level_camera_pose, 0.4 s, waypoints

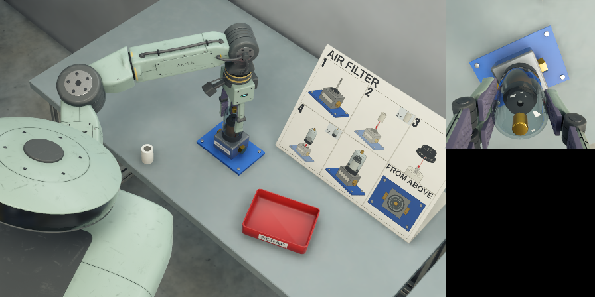R 106 1368 1210, 0 100 0, 39 0 -92, 49. Base. Camera 2341, 5 78 63, 100 -6 0
R526842552500600500539500408049 B500500500

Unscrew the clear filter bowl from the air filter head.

R526841552500600500596500474040
